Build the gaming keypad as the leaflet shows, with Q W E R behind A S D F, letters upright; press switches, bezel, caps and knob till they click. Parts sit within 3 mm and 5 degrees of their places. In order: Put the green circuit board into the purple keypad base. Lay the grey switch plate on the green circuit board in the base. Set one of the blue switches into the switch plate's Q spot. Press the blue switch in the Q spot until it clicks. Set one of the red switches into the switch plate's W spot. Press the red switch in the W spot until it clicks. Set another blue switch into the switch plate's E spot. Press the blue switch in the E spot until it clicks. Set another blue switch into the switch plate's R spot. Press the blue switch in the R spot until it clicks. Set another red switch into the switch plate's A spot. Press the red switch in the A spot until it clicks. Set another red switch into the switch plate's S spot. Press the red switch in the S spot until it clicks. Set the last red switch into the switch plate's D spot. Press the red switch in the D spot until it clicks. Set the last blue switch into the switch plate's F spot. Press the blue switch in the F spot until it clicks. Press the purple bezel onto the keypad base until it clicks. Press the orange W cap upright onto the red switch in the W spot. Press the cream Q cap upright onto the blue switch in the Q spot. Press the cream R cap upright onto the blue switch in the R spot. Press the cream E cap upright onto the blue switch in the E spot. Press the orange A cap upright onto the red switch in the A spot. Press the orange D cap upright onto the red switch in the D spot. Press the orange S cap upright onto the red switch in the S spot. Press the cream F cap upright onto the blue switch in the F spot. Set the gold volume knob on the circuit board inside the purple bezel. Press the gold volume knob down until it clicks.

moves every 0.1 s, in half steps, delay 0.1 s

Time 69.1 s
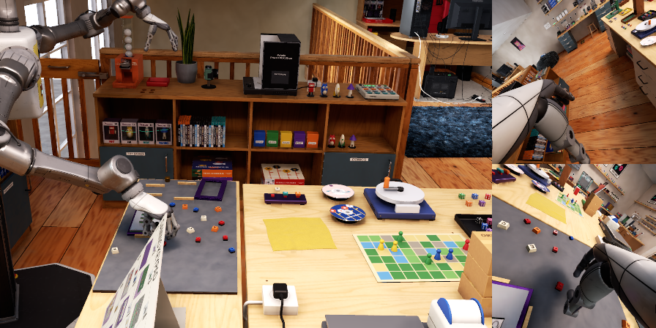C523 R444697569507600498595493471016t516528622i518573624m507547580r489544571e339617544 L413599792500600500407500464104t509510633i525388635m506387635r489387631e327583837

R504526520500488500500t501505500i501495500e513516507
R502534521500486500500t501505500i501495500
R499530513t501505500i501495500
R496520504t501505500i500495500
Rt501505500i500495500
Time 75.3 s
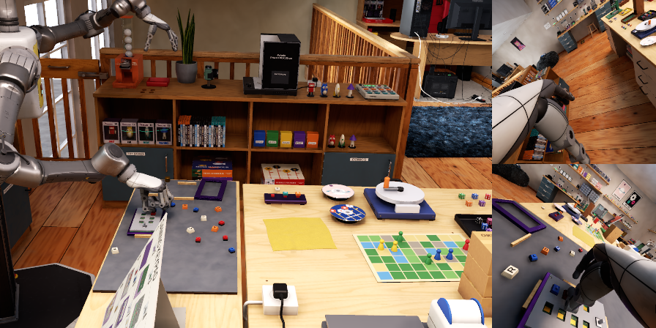C523 R436697612519598500598481496008t517534622i518569624m506547579r489543571e340635551 L413598792500600500407500464104t509510633i525388635m506387635r489387631e327583837

R499524499
R500518500
R501504499t499497502
R501490499t499497503
R500488500t499496503
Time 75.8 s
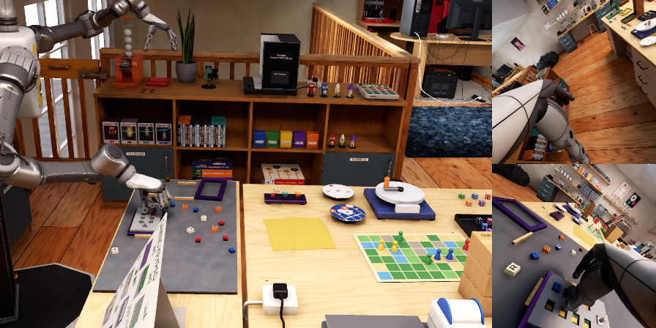C523 R435698612518598500598482496007t517535620i518569624m507546580r489543572e340636551 L413599792500600500407500464104t509510633i525388635m506387635r489387631e327583837

R497490500
Rt500500501
Rt500501499
R499496501t500500499i500501500
R500488503500502500500t499496499i499505500
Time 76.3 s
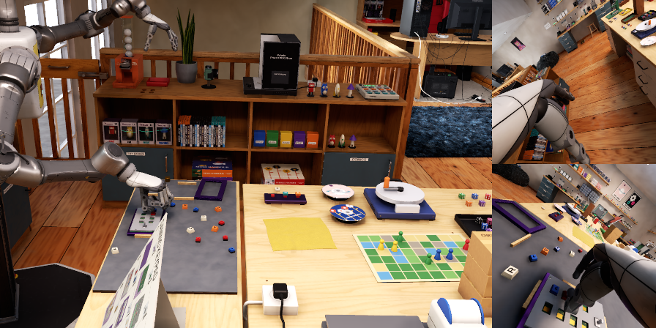C523 R435697612519598500598481496010t516532623i518569624m507546580r489543572e340635551 L413598792500600500407500464104t509510633i525388635m506387635r489387631e327583837

R500480506500504500500
R504478522500516503500
R510482542502532507500t500499500
R515490560502546510500e577584570
R519498571503554511500e589598595
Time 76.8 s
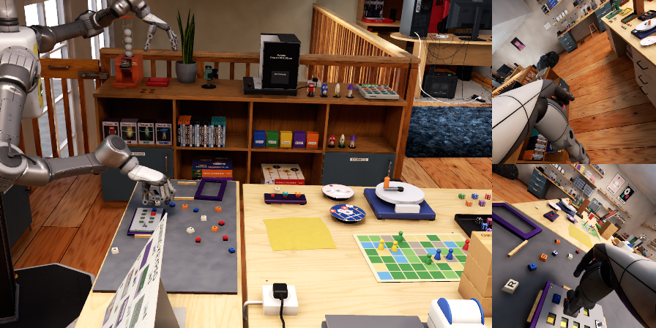C523 R436693615517598499598483488016t516528622i517574624m507547580r489543572e345640555 L413598792500600500407500464104t509510633i525388635m506387635r489387631e327583837

R517506573503552511500
R515512566502546510500
R509516546502534507500
R503518527500520506500
R499512510
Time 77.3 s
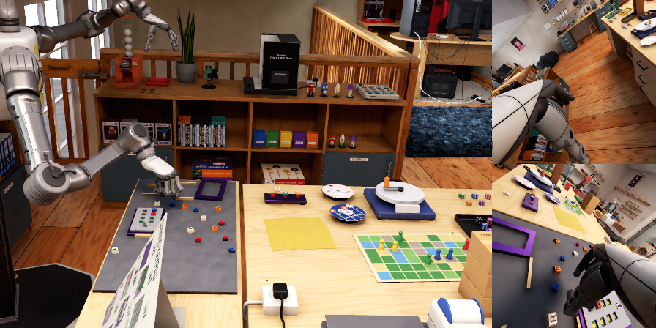C523 R441695632507600497583493445016t516528622i517574624m507547580r489543572e362662579 L414599792500600500407500464104t509510633i525388635m506387635r489387631e327583837

R499504504500502500500
hold
hold
R506516508t500502500i500498500
R512534516497498500500t501505500i501495500
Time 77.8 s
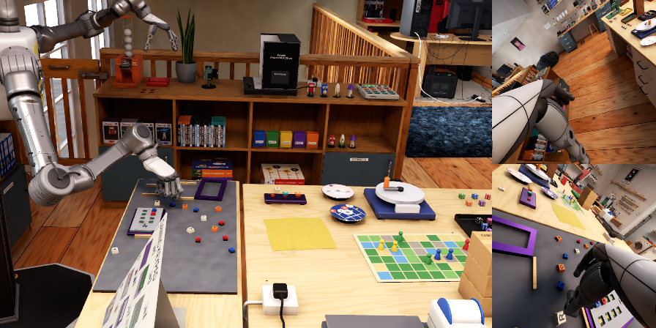C523 R441697634506600497581493441016t516528622i517574624m507547580r489543572e363664582 L413599792500600500407500464104t509510633i525388635m506387635r489387631e327583837

R508536512
R502526504t501505500i501495500
R499514499t501505500i500495500
Rt501505500i500495500
Rt501505500i500495500
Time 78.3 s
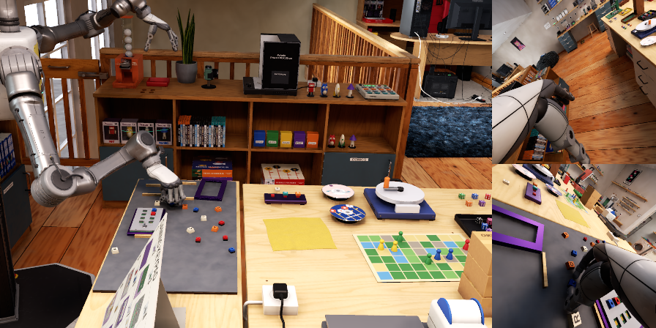C523 R443704636505600495581493442008t517534622i518568624m507547580r489543572e364666585 L414599792500600500407500464104t509510633i525388635m506387635r489387631e327583837

Rt501505500i501495500
Rt500500501i500497500
Rt500502499i500497498r500500499
Rt500505498i501494497m500501498r500500497
Rt501508497i502492496m500500496
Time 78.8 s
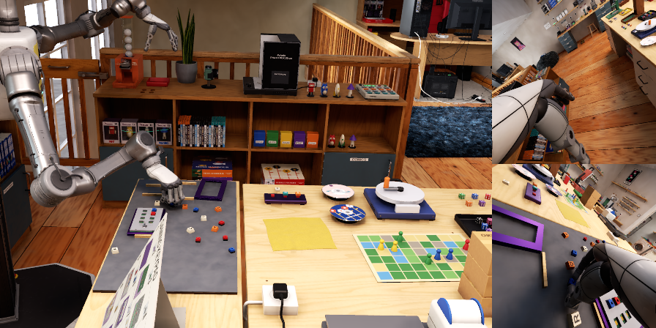C523 R443704636506600495581493442001t518538623i519564625m507546579r489543572e364666585 L413599792500600500407500464104t509510633i525388635m506387635r489387631e327583837

Rt500506498i501494497r500500497
Rt500504499i500496498m500500497r500500497
R497492500m500500497r500500497e508494497
R497480500r500501497
R495462490500494500500
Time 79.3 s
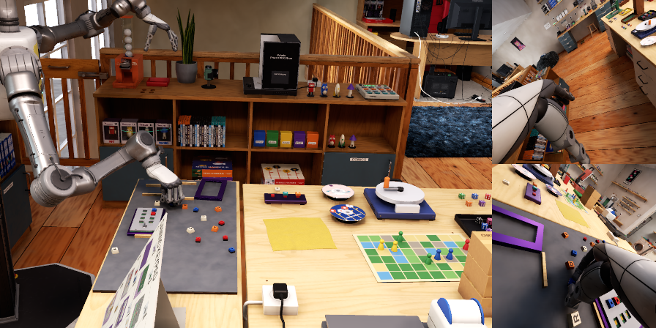C523 R443704636506600496581493442000t518539622i519563623m507547575r489544567e364665584 L413599792500600500407500464104t509510633i525388635m506387635r489387631e327583837

R489446474499486499500t501505498i501496498m500501498r500501498
R480446451494474497500t501507498i501494498m500501498r500501498
R470458429493464496500
R467474415491456495500t501508497i501493497m500501497r500501498e433402387
R464488412491452495500e423386389
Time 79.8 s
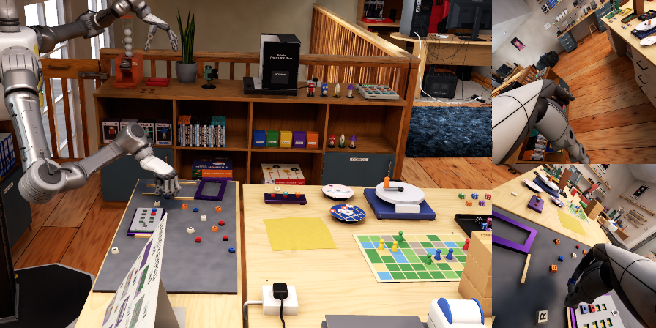C523 R440693627508599493590490458000t518539622i519563624m507548571r489545563e359655570 L413599792500600500407500464104t509510633i525388635m506387635r489387631e327583837

R465504417494454495500t501508497i502492497m500501497r500501498e418392409
R467518424495460493500e419410434
R475526444497470494500
R486532471498484496500
R494526489
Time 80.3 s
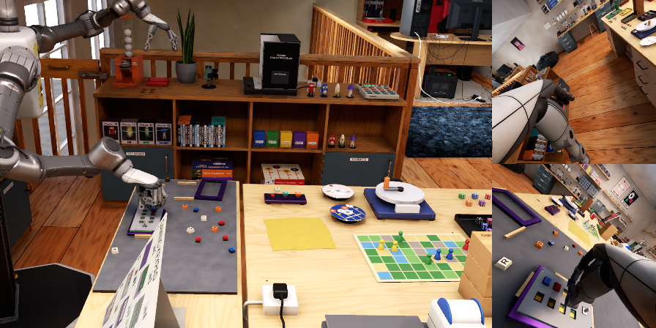C523 R432695607516598491599484495001t518539622i520563624m507549568r489546561e339630549 L413598792500600500407500464104t509510633i525388635m506387635r489387631e327583837

hold
R497502500500500500500
hold
hold
R500500500
R500504500
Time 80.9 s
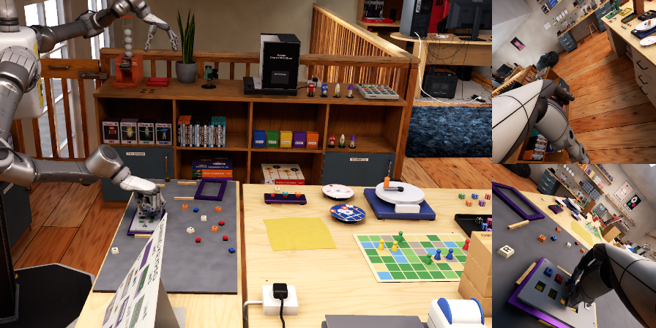C523 R431698605517598492599483498001t518539622i520563624m507549568r489546561e337631549 L413599792500600500407500464104t509510633i525388635m506387635r489387631e327583837

R497506500
R496504502
R494502503
R492502506501500501500
R496504504507500507500
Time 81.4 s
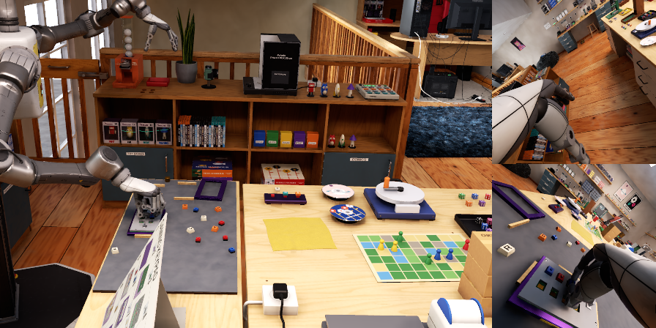C523 R431700605517598492598483497001t518539622i520563624m507549568r489546561e336633549 L413599792500600500407500464104t509510633i525388635m506387635r489387631e327583837

R500504500513500512500
R503502497516500518500
R504504496519500520500
R503502497512500514500
R500502497i500494497r500500499
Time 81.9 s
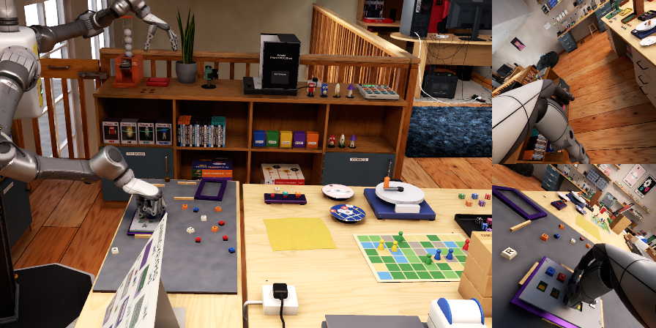C523 R431701606505600504600495496001t518539622i520563624m507549568r489546561e340626547 L413598792500600500407500464104t509510633i525388635m506387635r489387631e327583837

R499502499500500500500
Rt502507498i500495499r499500500
Rt501505498i500496499m500500501r500500501
Rt500502500i500499500m500500501
Rt500499500i501500500m500500499r501500500
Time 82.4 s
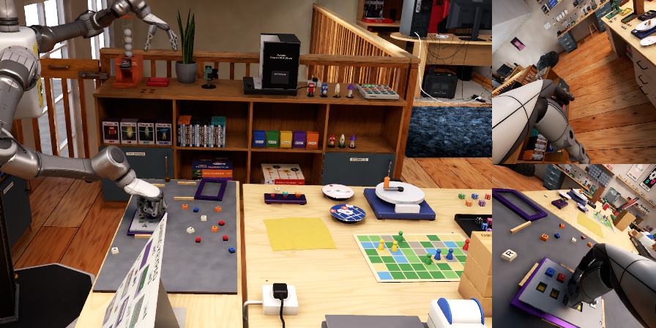C523 R431701606503600506600497496001t518539622i519563624m507549568r489546560e341624547 L413599792500600500407500464104t509510633i525388635m506387635r489387631e327583837

Ri501501500m500500499
Rt500499500i500501500
Rt500499500i500502500
Rt499497500i499504500
Rt499495500i499505500
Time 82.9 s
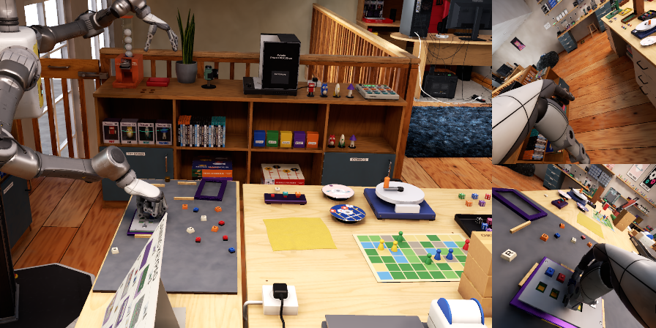C523 R431701606503600506600497496003t518537622i519564623m507549568r490546561e341625547 L413599792500600500407500464104t509510633i525388635m506387635r489387631e327583837

Rt499495500i499505500
Rt499495501
R499498499i500503501
R499494499i499502501m500498513r500497511
R499486499t500503500i500498500m500498511r500497510
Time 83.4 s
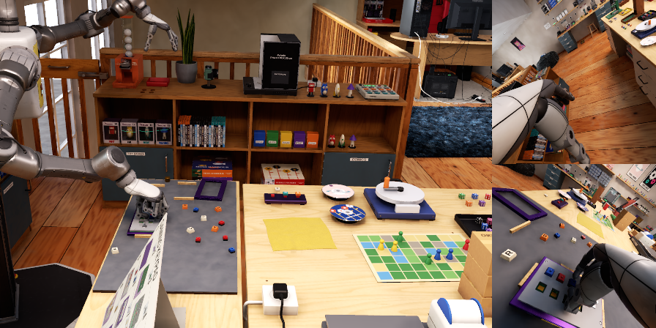C523 R431701605503600506600498496011t517532622i519570623m507549568r490546561e341624547 L413599792500600500407500464104t509510633i525388635m506387635r489387631e327583837

R501478501498500496500t500507498i500494498m500499506r500499505
R506476503495500490500t501508497i501492497m500500497r500500497e500502500
R513484504492500479500t500498501i500501501m500500502r500500502e488534510
R520494505490502472500m500500502e477562519
R513504504494502480500t499495502m500501504
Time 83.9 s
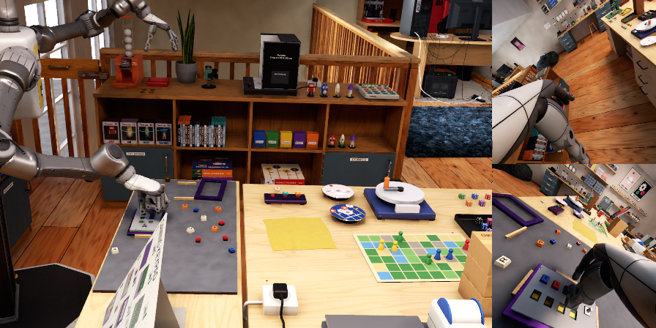C523 R434697606513599502599487496004t517536621i519566623m507546577r490543569e340626547 L413599792500600500407500464104t509510633i525388635m506387635r489387631e327583837

R504512501497500492500m500501502
R500518500
R497524500
R500524500
R500518500
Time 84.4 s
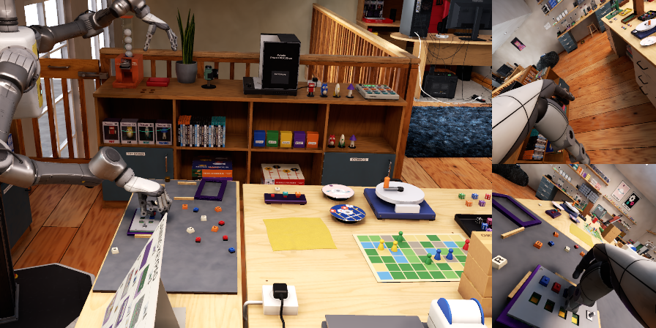C523 R435698606519598499598481496007t517535620i518569624m507547580r490543571e337633550 L413598792500600500407500464104t509510633i525388635m506387635r489387631e327583837

R501502499t499497504
R503488500
R501488501t499496503
hold
Rt500500499
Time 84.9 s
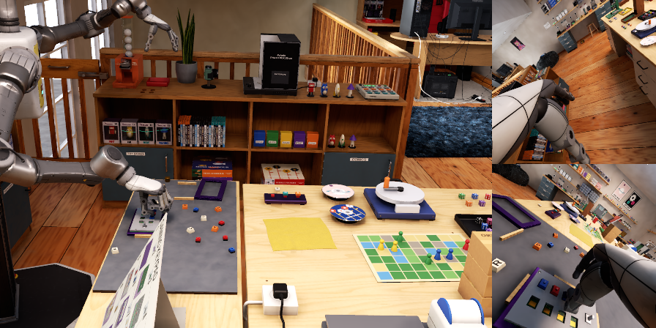C523 R436697606519598499598481496010t516532623i518569624m507547580r490543571e337632549 L414599792500600500407500464104t509510633i525388635m506387635r489387631e327583837

Rt500501499
R499494499t500500499i499501500
R501486499500502500500t499496500i499504500
R508474494500506500500i499504500
R530472476500516503500e532482497
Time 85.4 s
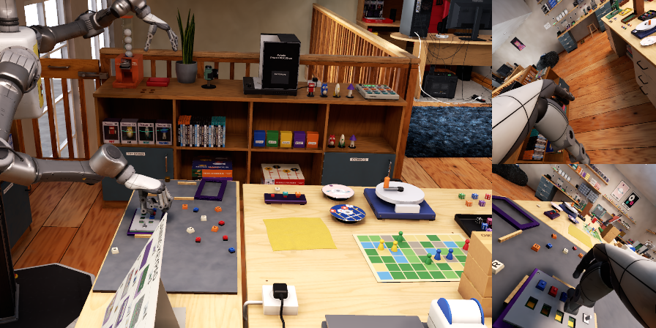C523 R436695605519598499598481495013t516530622i518571624m507547580r490543571e337631549 L414599792500600500407500464104t509510633i525388635m506387635r489387631e327583837

R556474459500528503500e550490505
R576480447500538503500e562504516
R585486440500542506500
R588490437500546506500
R586494436502546504500
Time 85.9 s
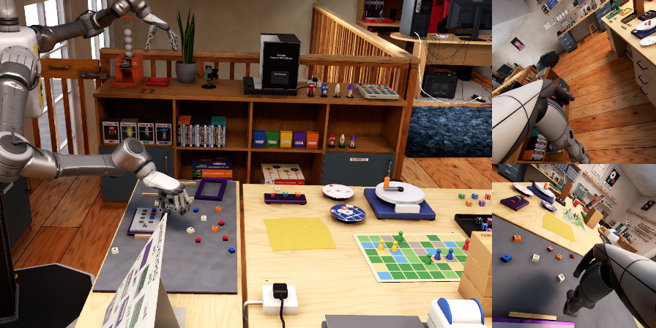C523 R452690594515599496594485470016t516528623i517573624m507547580r490543571e349630551 L414599792500600500407500464104t509510633i525388635m506387635r489387631e327583837

R586498436502546504500
R588500434502546504500e584526550
R589504435500546503500e589524557
R589506435500546503500e592522566
R585512440501544501500e594520575
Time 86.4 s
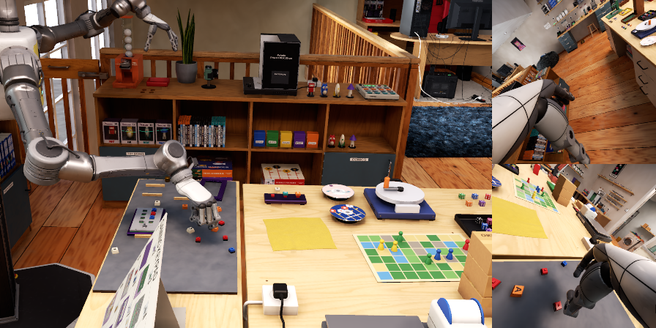C523 R478691575507600494571491430016t516528623i517573624m507547580r490544571e369637562 L414599792500600500407500464104t509510633i525388635m506387635r489387631e327583837

R577518446501540501500
R552522461500528500500
R527522479499516499500
R509512490
R501502499499502499500
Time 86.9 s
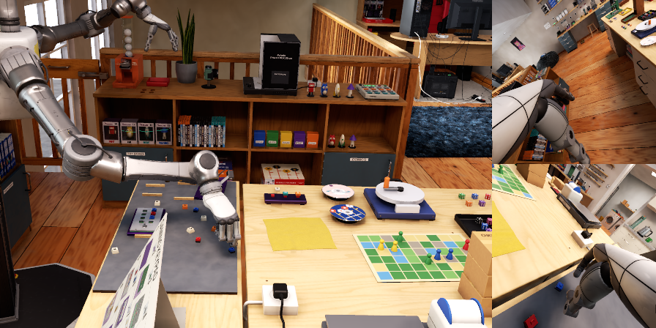C523 R492696564503600495551494414016t516528623i517573624m507547580r490544571e388640578 L414599792500600500407500464104t509510633i525388635m506387635r489387631e327583837

hold
hold
R506516508497504500500t500503500i500498500
R512534516497508500500t501506500i501495500
R511534515499506499500i501495500
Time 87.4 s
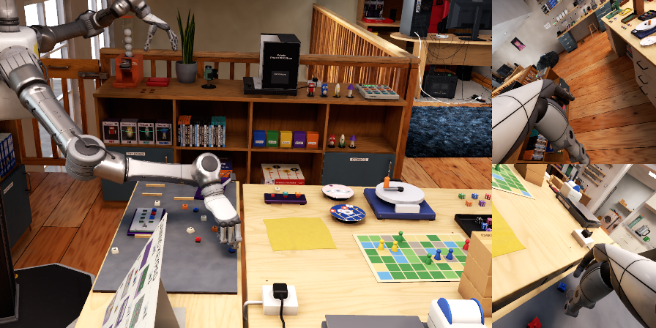C523 R493698564503600494549493413016t516528623i517573624m507547580r490544571e390641581 L413598792500600500407500464104t509510633i525388635m506387635r489387631e327583837

R502526507t501506500i501494500
R496512502t501506500i500495500
Rt501506500i500495500
Rt501506500i500495500
Rt500502499i500498499
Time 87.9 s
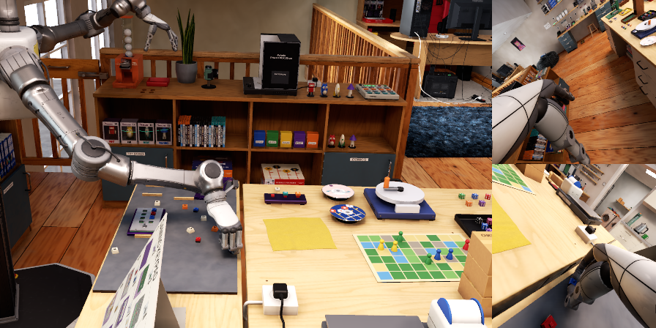C523 R495705566504600493547492412003t517537623i518565624m507547580r490544571e392644586 L413598792500600500407500464104t509510633i525388635m506387635r489387631e327583837

Rt500504498i501495497m500500499r500500499
Rt501507497i502492496m500500496r500500497
R497498500t501508497
Rt500504498i500496498m500500497r500500497
R497496500t500504499m500500497r500500497
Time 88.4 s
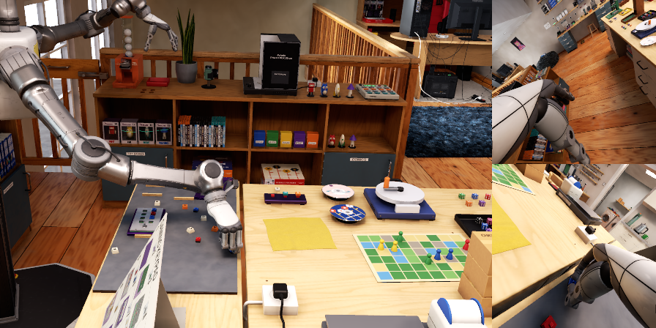C523 R495704566504600493547492412000t518539622i519563623m507547577r490544569e392643586 L413599792500600500407500464104t509510633i525388635m506387635r489387631e327583837

R496484502t500504499m500500497r500500497
R487468505500496500500t500504499m500500497r500501497
R460458520497482500500t501506498i501496499
R429458535497468500500e430488419
R410466545496460499500t501507497i501494498m500501498r499501498
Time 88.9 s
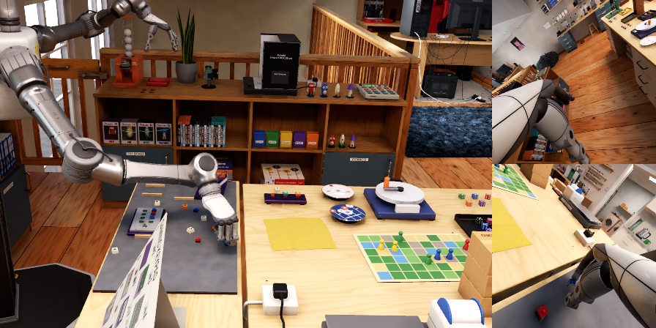C523 R490699569504600492555491417000t518539622i519563623m507547573r490545565e387643580 L414599792500600500407500464104t509510633i525388635m506387635r489387631e327583837

R399476551494454500500t501508497i501493497m500500497r499501497
R396486554496452502500
R398490555496452502500t501508497m500501497r500501498
R398494555497452500500e420460442
R395496555497452500500e423454448
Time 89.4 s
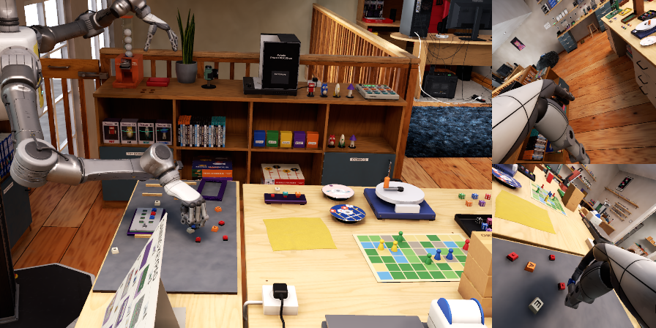C523 R467694580509599489581486443000t518539622i519563623m507548569r489546562e362637559 L413598792500600500407500464104t509510633i525388635m506387635r489387631e327583837

R393500554497452500500e425456455
R395504553497452497500e425462463
R400508549497454497500
R410512545499458499500
R438520532500470500500
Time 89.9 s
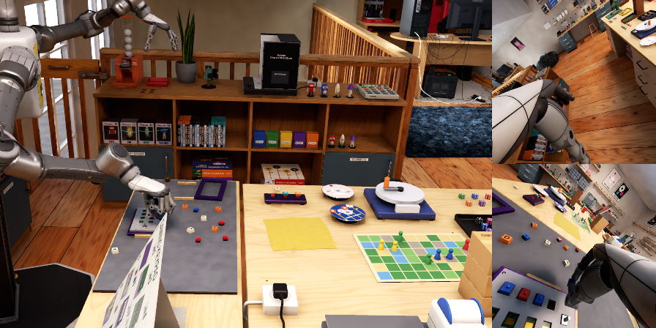C523 R440694594516598490597483483001t518539622i519563623m507549568r489546561e342626548 L413598792500600500407500464104t509510633i525388635m506387635r489387631e327583837

R464522518500484500500
R485514508
R494504503503498500500
hold
hold
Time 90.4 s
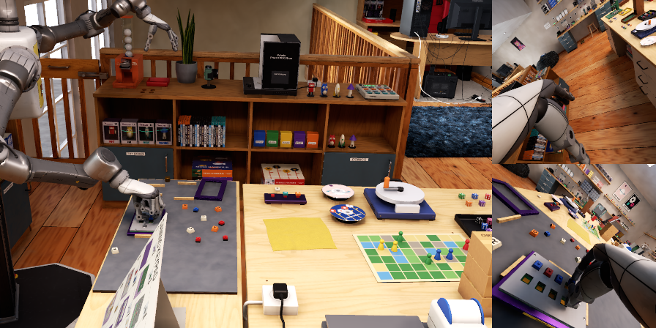C523 R431698599517598492598482497001t518539622i519563623m507549568r489546561e335627547 L414599792500600500407500464104t509510633i525388635m506387635r489387631e327583837

R499500499
R500502500499500501500
R499504501
R499506501
R494504503
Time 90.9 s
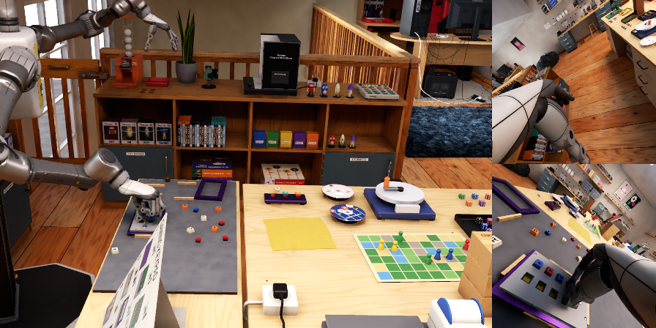C523 R432699599517598492599483497001t518539622i519563623m507549568r489546561e335627547 L414599792500600500407500464104t509510633i525388635m506387635r489387631e327583837

R492502506501500501500
R493502505507500507500
R500502500513500512500
R503502497516500518500
R504502496518500519500
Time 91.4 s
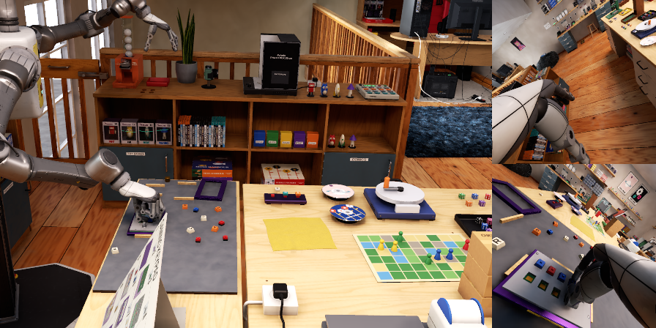C523 R431701600510599498599490496001t518539622i519563623m507549568r489546561e336625546 L413599792500600500407500464104t509510633i525388635m506387635r489387631e327583837

R504502496512500514500
hold
R499500499
hold
Rt501506498i501495498r500500499
Rt500502499i500498499r500500499
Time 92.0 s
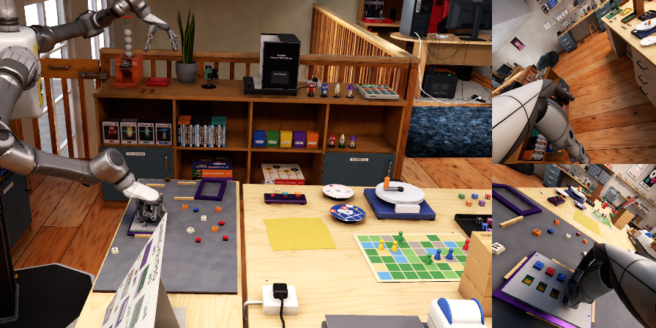C523 R431701599502600506600498496001t518539622i519563623m507549568r489546561e341618545 L413599792500600500407500464104t509510633i525388635m506387635r489387631e327583837

Rt500499500i500501500r500500501
Rr500500501
Rt500499500i500501500
Rt500499500i500502500
Rt499497500i499504500
Rt499496500i499504500
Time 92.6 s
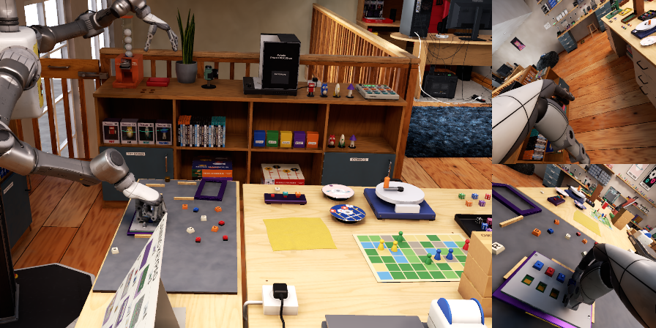C523 R431701599502600505600498496003t517537622i519564623m507549568r489546561e340619545 L413599792500600500407500464104t509510633i525388635m506387635r489387631e327583837

Ri499504500
Rt500497500
Ri500502501
R497492500t500498501m499498512r500497510
R499486501t500501500i500500501
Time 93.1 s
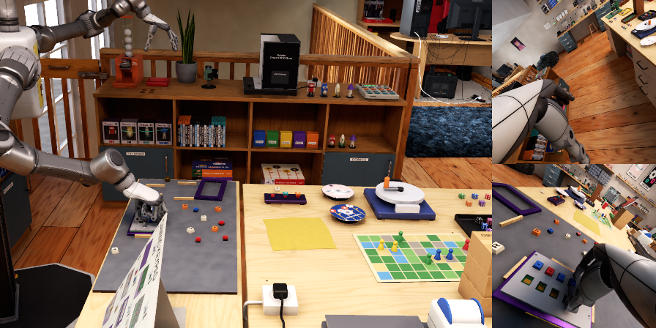C523 R431701599502600505600498496009t517533621i518569623m507549568r489546561e340619545 L413599792500600500407500464104t509510633i525388635m506387635r489387631e327583837

R501478501500500494500t500505499i500496499m500499508r500498506e503488497
R507476501497500489500t501508498i501493497m500500497r500501497e497502500
R513482504492500479500t500499500i500499500m500500502r500500501
R517494505489502474500t499496501i499502501m500500502
R513504504494502480500i499504502m500500502
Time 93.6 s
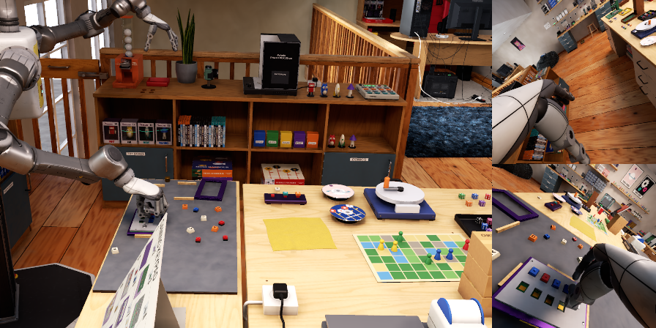C523 R434697599510599502599490496001t518538621i519565622m507547576r489544568e339620545 L414599792500600500407500464104t509510633i525388635m506387635r489387631e327583837

R504512501m500501501
R499518501
R497522503
R499522501m500500501
R500516500500500500500t499498503
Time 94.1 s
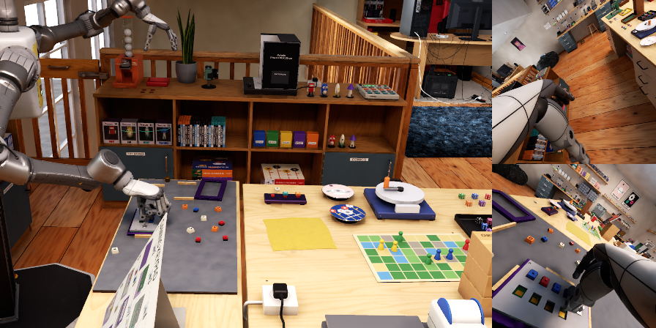C523 R436698600519598499598481496008t517534620i518569624m507547579r489543571e335628547 L413598792500600500407500464104t509510633i525388635m506387635r489387631e327583837

R500502500
R500488500t499497505
R500488500
R497492500
Rt500500499
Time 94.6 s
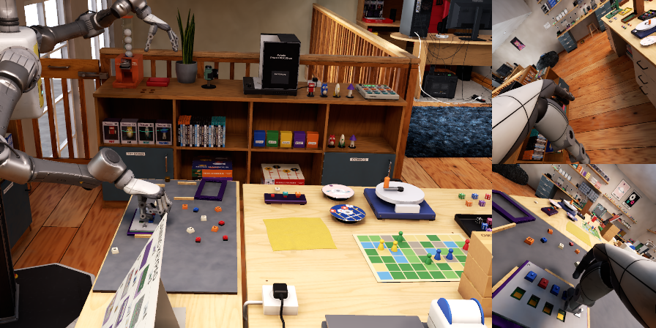C523 R436697600518598499598482496010t516532624i518569624m507547580r489543571e336627547 L414599792500600500407500464104t509510633i525388635m506387635r489387631e327583837

Rt500501498
R499494501
R501486499t500497499i500503500
R510474493t499495500i499504500
R537474474500498503500t499496500e539452490
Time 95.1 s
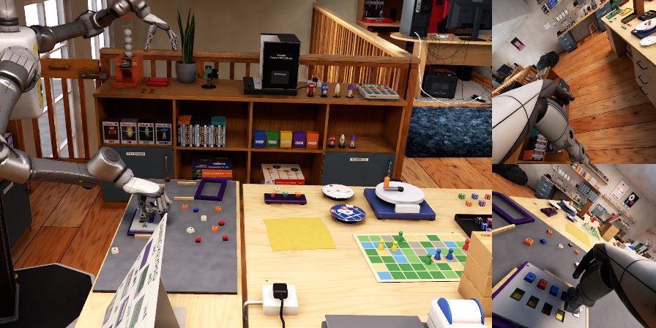C523 R436696599519598499598481496010t517532622i518570624m507547580r489543571e336626547 L414599792500600500407500464104t509510633i525388635m506387635r489387631e327583837

R567478453499496507500
R591488437499496510500i500501500
R603496429500498511500
R603504429502498510500
R593510434500498508500
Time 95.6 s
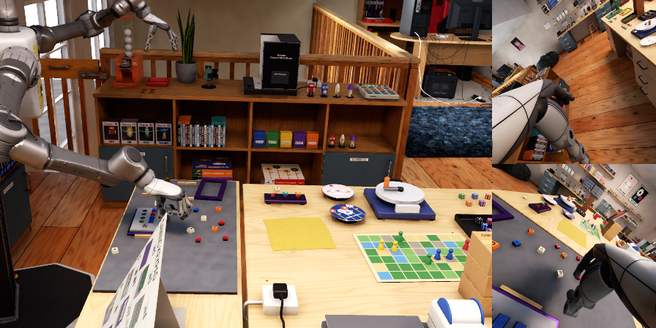C523 R452692589513599500599487498016t516528622i517573624m507547580r489543571e352613546 L414599792500600500407500464104t509510633i525388635m506387635r489387631e327583837

R565516453499498504500
R534520475
R512516490
hold
hold
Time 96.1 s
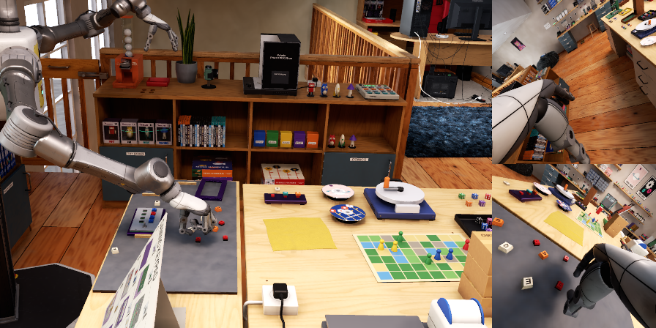C523 R470697576507600501600493500016t516528622i518574624m507547580r489543571e364612550 L414599792500600500407500464104t509510633i525388635m506387635r489387631e327583837

R496498502499500501500
hold
R499498501500500500500
R497500503t500502500i500498500
R496514516t501505500i501495500
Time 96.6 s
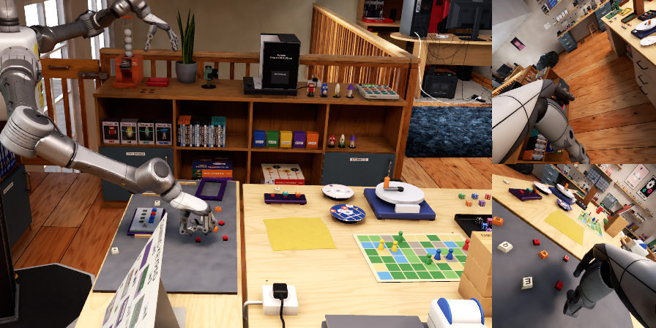C523 R470697576507600500600493500016t516528622i518574624m507547580r489543571e364612551 L414599792500600500407500464104t509510633i525388635m506387635r489387631e327583837

R495530526501502499500i501495500
R497534521t501505500i501494500
R498526509499502499500t501505500i500495500
R497514503t501505500i500495500
Rt501505500i500494500
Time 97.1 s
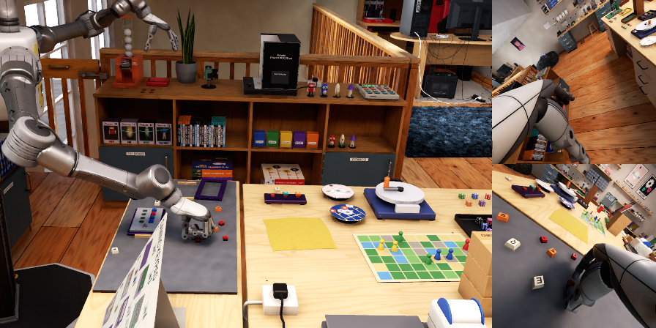C523 R470704579507600500600493499006t517534622i519567624m507547580r489543571e364621553 L414599792500600500407500464104t509510633i525388635m506387635r489387631e327583837

Rt501505500i501494500
Rt500501500i500498499
Rt500504498i501496497m500500499r500500499
Rt500507497i501493495m500500496r500500497
Rt500507497
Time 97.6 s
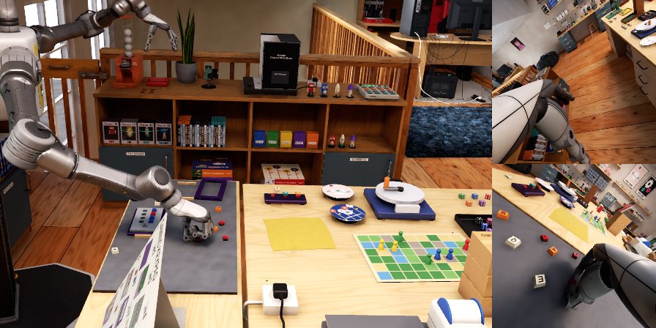C523 R470705579507600500600493498002t517538623i519564624m507547580r489543571e364622553 L413599792500600500407500464104t509510633i525388635m506387635r489387631e327583837

Rt500504499i500496499m500500496r500500497
R497496500t500504499m500500497r500500497
R497484500t500504499m500500497r500500497
R493468505r500501497
R471454522499500499500t500506498i501495498m500501498
